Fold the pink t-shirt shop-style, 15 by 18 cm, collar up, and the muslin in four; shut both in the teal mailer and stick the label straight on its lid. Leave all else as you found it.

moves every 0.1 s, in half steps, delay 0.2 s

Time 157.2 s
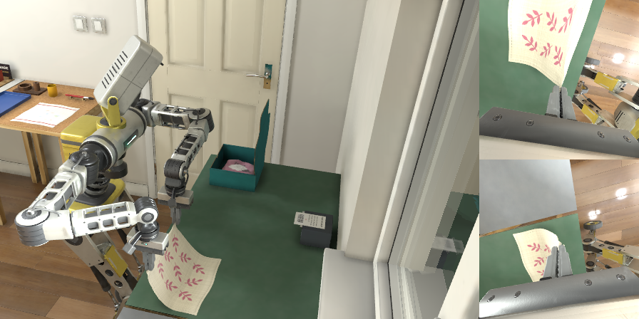C531 R441747505499600500403499524002e372696486 L455747561500600500403500523002e472685630

R511442525 L511440525e503462526
R510448529 L510446527
R511454535 L509456535
R509458541 L509458541
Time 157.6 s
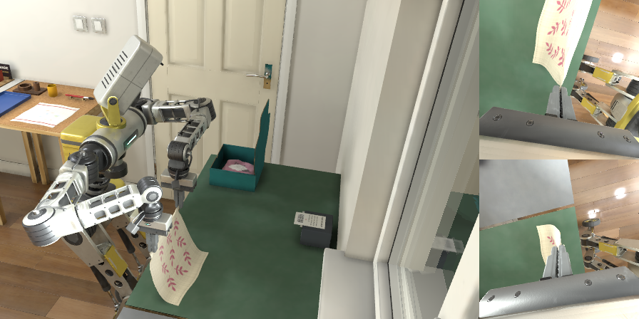C531 R444734510499600500403499524002e378695485 L458734566500600500403500523002e473676635

R511462551 L511462551
R512464559e549486504 L512464559
R513470567e555480507 L513470567
R513474569e558482509 L513474569
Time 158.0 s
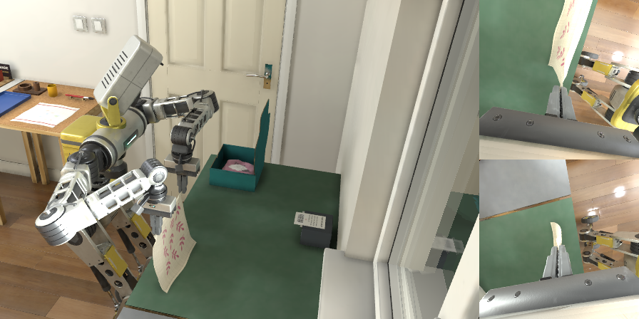C531 R446725520499600500403499524002e386694485 L460725576500600500403500523002e476672644

R513484569e558488511 L513484569502500500500
R511492567 L511492565
R511498565e550482516 L511498565
R511500565e549478518 L509498565
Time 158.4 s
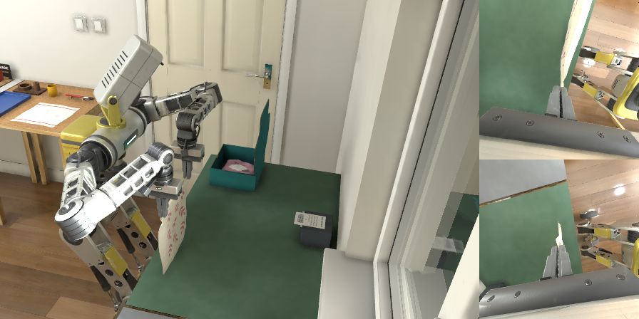C531 R449720534499600500403499524002e399691487 L463720590500600500403500523002e478670659

R509500565e549480520 L509500565
R507500566e553488523 L507500566
R505500568e556486529 L505500568
R505500568 L505500568
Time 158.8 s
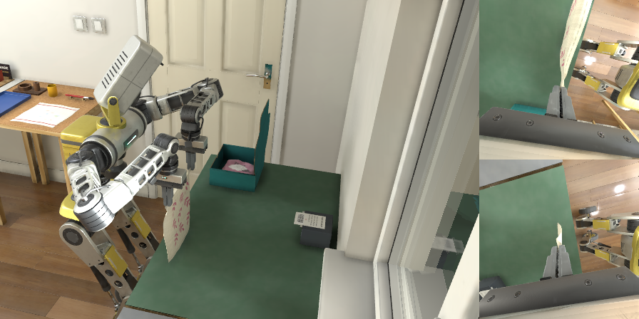C531 R451720548499600500403499524002e410687491 L465720604500600500403500523002e479671673

R504500564 L504500562
R503500554 L503500554
R501500540 L504500542e485502542
R502500528 L502500528
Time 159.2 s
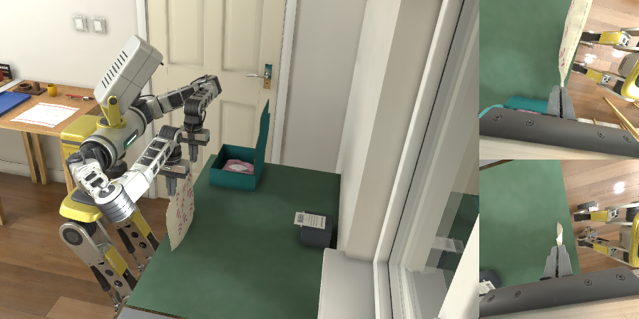C531 R452720562499600500403499524002e422684498 L466720618500600500403500523002e477673687

R502500516 L500500514
hold
hold
hold
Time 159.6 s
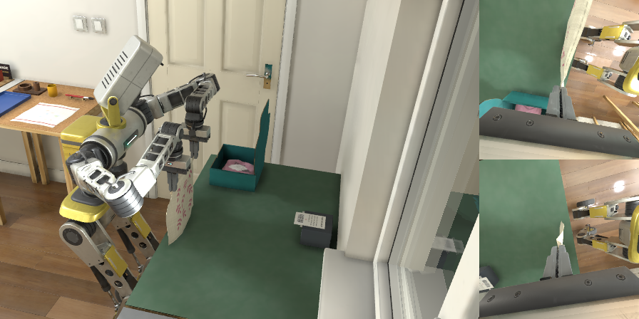C531 R452720568499600500403499524002e428683502 L466720623500600500403500523002e475673694

hold
hold
hold
hold
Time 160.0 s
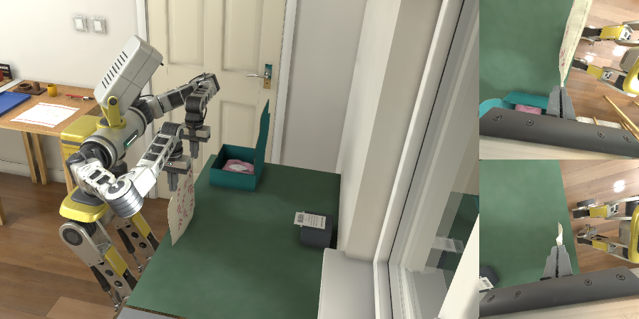C531 R452720568499600500403499524002e428683502 L466720623500600501403500523002e475673694

hold
hold
hold
hold
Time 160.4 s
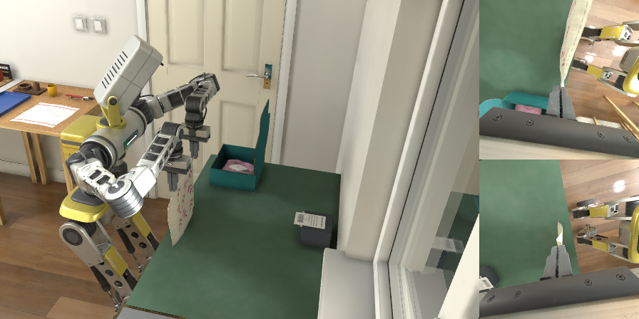C531 R452720567499600500403499524002e428683502 L466720623500600501403500523002e475673694

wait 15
R504506497 L504506499
R508512497500500498500 L510512497
R516520496 L516518496
R522526495 L520524495498500500500
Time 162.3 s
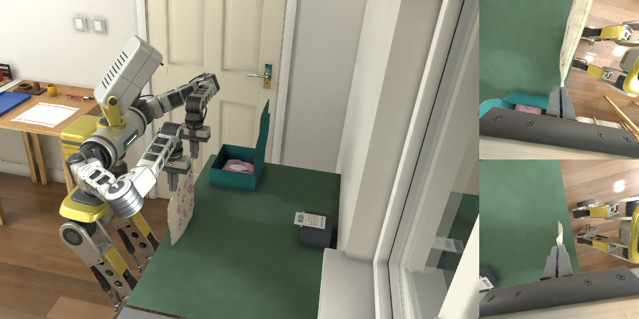C531 R453720567499600500403499524002e428683502 L466720623500600501403500523002e475674694

R529528492 L527528494
R535528491 L535528491
R539528491 L539528489
R541526491 L539526491
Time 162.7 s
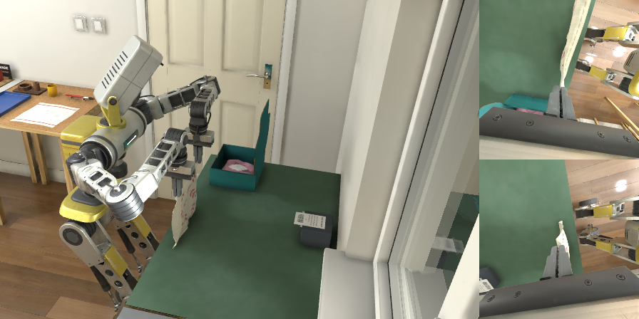C531 R457725566500600500403500524002e428686502 L471725622500600500403500523002e476677694

R541524491500500498500 L541526491
R539524491 L541526491
R539526491 L539528491
R537528493 L537528491e505508491
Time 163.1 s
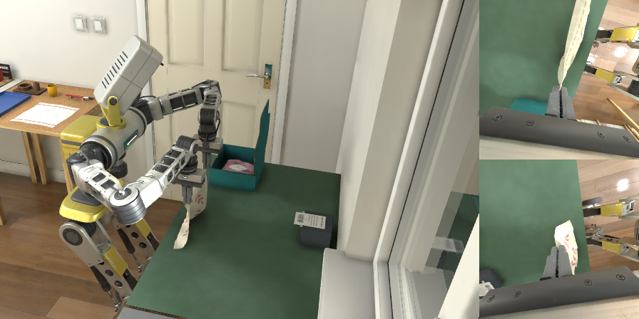C531 R466731564500600500403500524002e430689503 L479731620500600500403500523002e478681692

R537530493 L537528491
R537530491 L535528491
R537530491 L535532491
R535532491 L535532491
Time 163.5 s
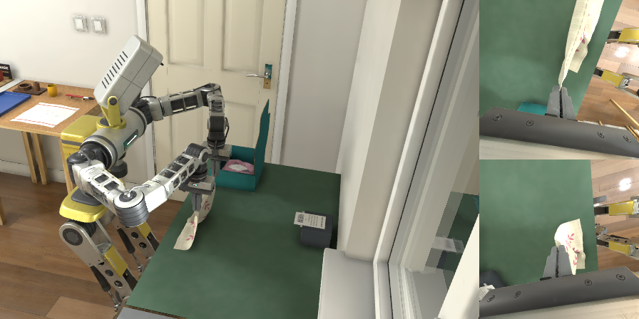C531 R474737562500600500403500524002e432692504 L487737618500600500403500523002e479683690

R535532491 L535532491
R535530491 L535532491
R535530491 L535532491
R535532491 L535532491
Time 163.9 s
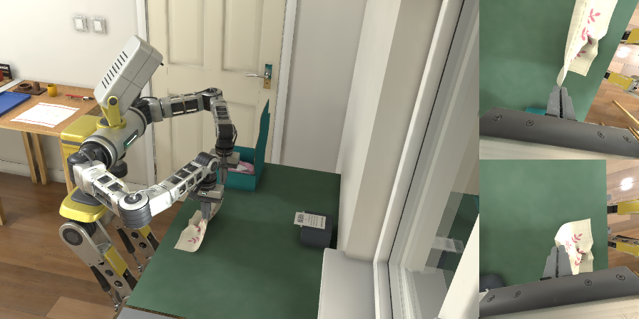C531 R482744560500600500403500524002e434696506 L495744616499600500403499523002e480687687

R535532493 L535532491
R535532493 L535532491
R535532491 L535532493
R533534492 L533532492
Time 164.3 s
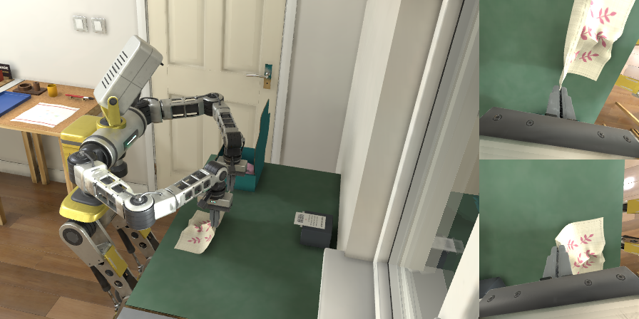C531 R489750559500600500403500524002e437699509 L503751614499600500403499523002e482691683

R533532492 L533532492
R533532494 L531532492
R529530494 L529530494e505510475
R526526495 L525526493
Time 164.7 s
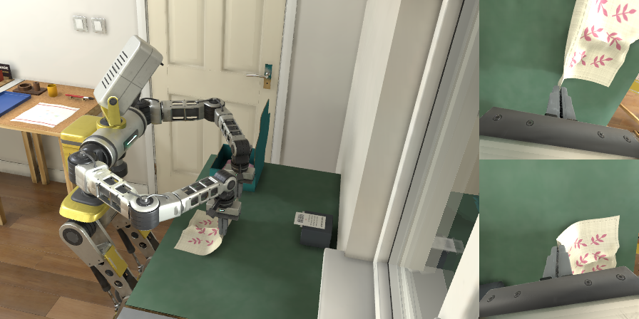C531 R497757557500600500403500524002e440702512 L510758612499600500403500523002e483695679

R519518493 L520520495
R514514496 L514514496
L508506499
R502502500
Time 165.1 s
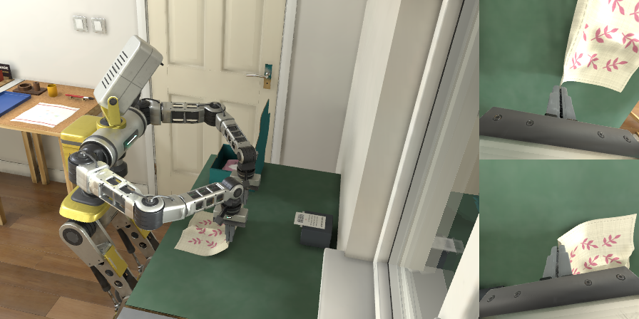C531 R502763555500600500403500524002e442704516 L515763611499600500403500523002e483698675

hold
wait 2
R494496501 L494496501
R488492502 L488492502
R480488503 L480488503500502500500
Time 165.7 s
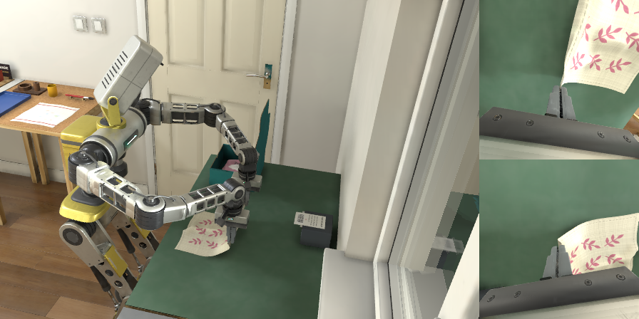C531 R503764555501600500403501524002e442705516 L516764611500600500403500523002e483698674

R473488506 L474486505
R467488506500500502500 L469486506502500500500
R463488507e485490482 L465488507
R461492507e485492482 L463492507
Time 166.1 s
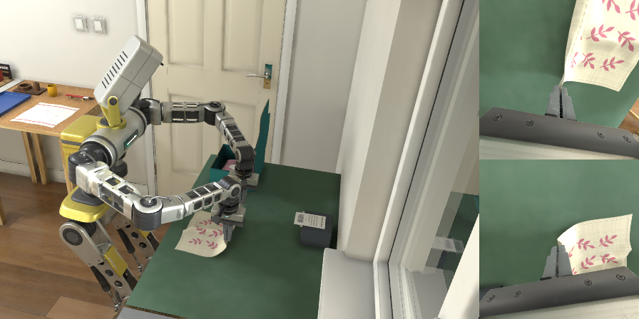C531 R499762556501600500403501523002e440704514 L513762611500600500403500524002e483697677

R459498507e483496480 L461498509
R457504508 L459504509
R459504507 L459504507
R459506507 L459506507
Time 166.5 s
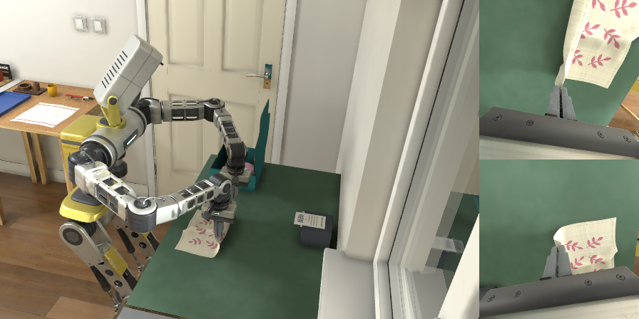C531 R491760558500600500403500524002e437703509 L505760613500600500403500524002e482695681

R459508507 L459510507e496496513
R459510507 L461510507
R461512507 L463510507
R463516507 L465514507
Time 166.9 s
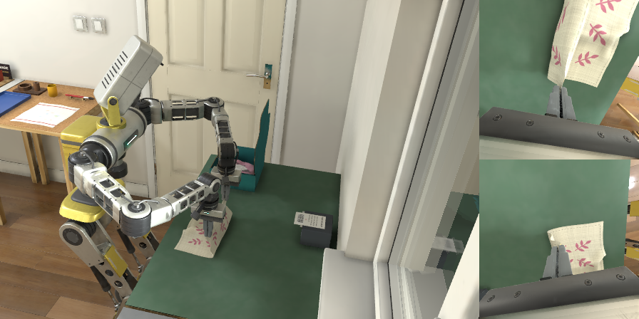C531 R482761559500600500403500524002e433703506 L496762615500600500403500524002e481695685

R465520509 L465520509
R467524508 L465524509
R467526506 L467528506
R467528506 L470528504
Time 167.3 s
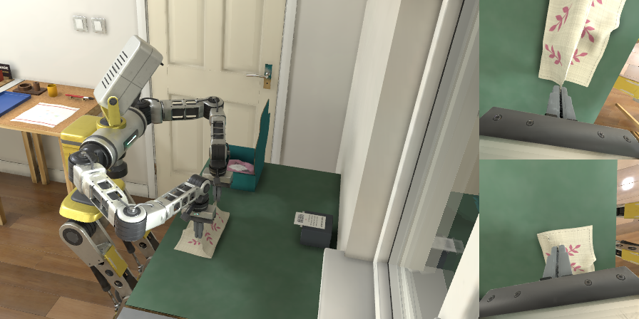C531 R474765561500600500403500524002e430705503 L488765616500600500403500524002e481696687

R471530506 L473530506
R473532506 L474532505
R476532503 L476532505
R480532503 L480532503
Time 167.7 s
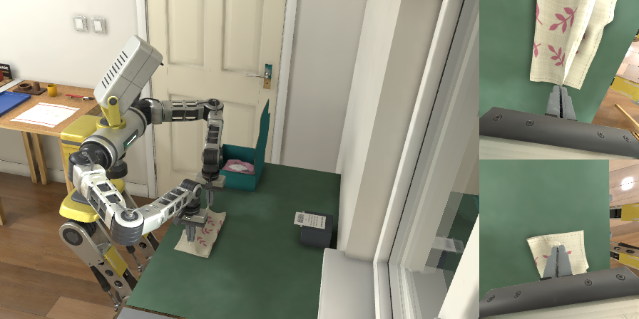C531 R467771562500600500403500524002e428708502 L481771618500600501403500524002e480700688

R484528504 L486528504
R488522502 L490522501
R492516501 L494516501
hold
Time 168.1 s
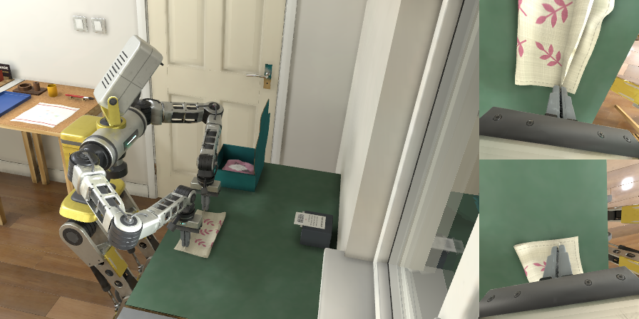C531 R462778563500600500403500524002e426711502 L477778619500600501403500524002e480704688

hold
hold
hold
R492500501500500500514 L492506501500500500514
R486500504500500500530 L486506502500500500530
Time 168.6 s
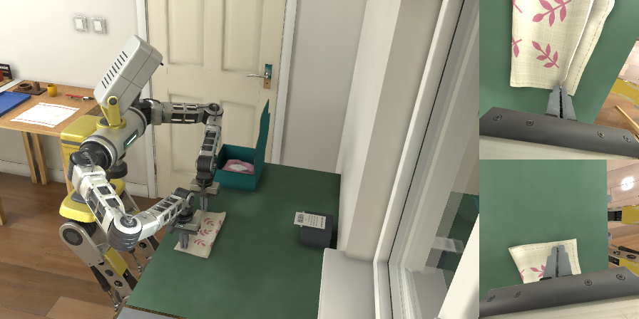C531 R461780563500600500403500524002e426712502 L476779619500600500403500524002e480704688

R482502504 L482506504
R482500504 L482500504e500494502
R488500502
hold
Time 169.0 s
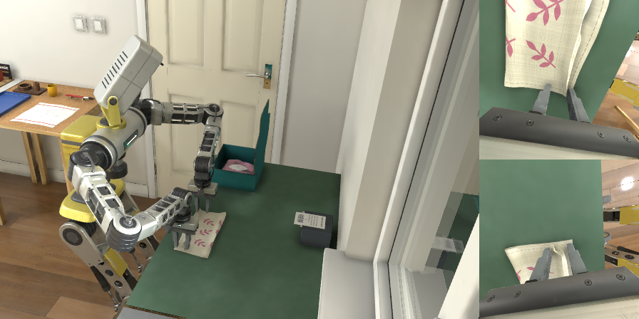C531 R459780564500600500403500524032e425713501 L474780619500600500403500524032e480705688

L500500500
hold
hold
R496496503 L496496503
R488492504 L488490504
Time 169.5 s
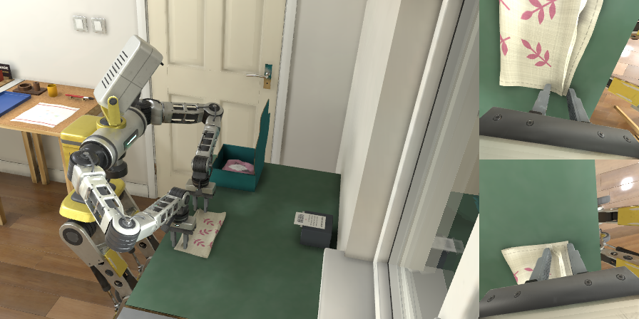C531 R457780564500600500403500524032e425713501 L472780620500600500403500524032e480704688

R482486504 L482484504498500502500
R478480505500498502500 L480478505
R478472505 L478470505
R478464505500500500500 L478466505
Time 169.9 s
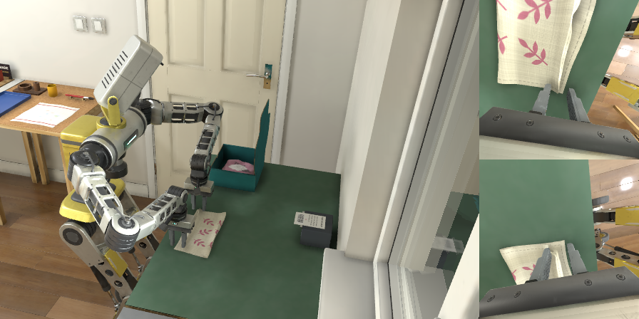C531 R455778565500600500403500524032e424712500 L470778620500600500403500524032e480704689

R482460502 L480462505
R486460498 L483462506
R487460494 L485462510
R489460489e491472489 L489460511
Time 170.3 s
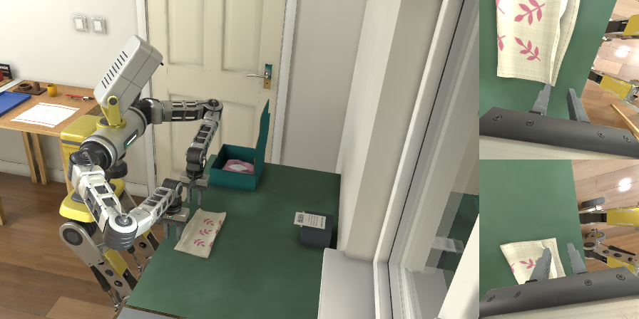C531 R451771566500600500403500523032e424709499 L466771621499600499403500524032e480700691

R488460485 L491460511
R489460481500500500503 L492460513500500500503
R491464479 L494464515
R493468479 L498468514
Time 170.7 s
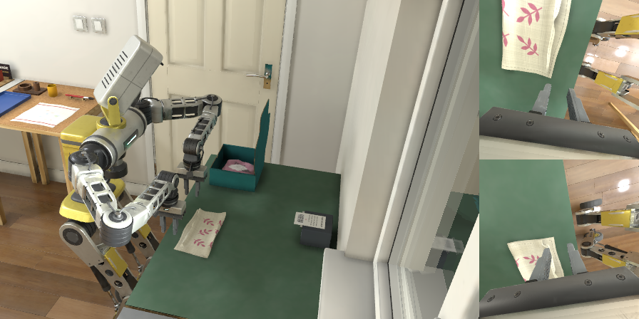C531 R448762564500600500403500523032e421704497 L463762624499600499403500524032e479696694

R494476485 L499476510
R496484488 L501482506
R499492494
L500498502
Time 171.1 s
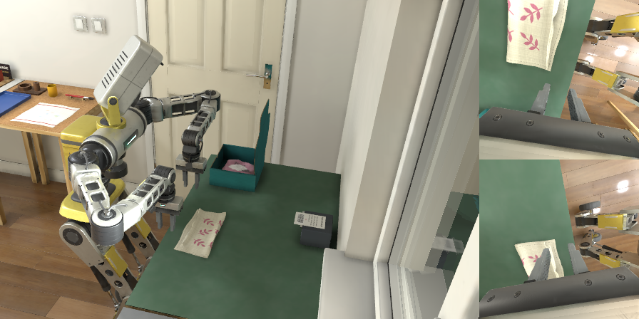C531 R446755560500600500403500523035e416700494 L462755626499600499403500524035e477693697

hold
hold
R506508503500500500495 L503508496500500500495
R511516509500500500485 L505516491500500500485
R518524514 L508524487e506504485
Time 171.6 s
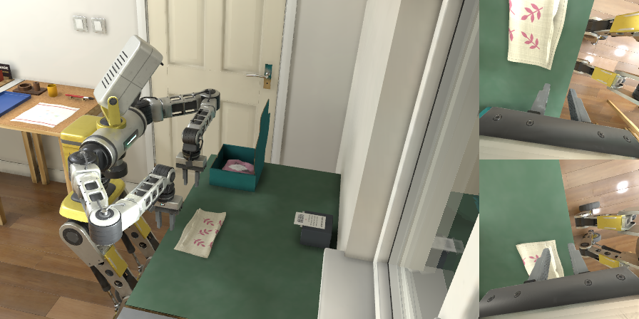C531 R446754559500600500403500523035e416700493 L462754627499600499403499524035e477692698

R522532515500500500489 L510532485502498500488
R526542517e527516519 L512540482
R526548517500502500492 L512548484500500498494
R522552513 L511552489
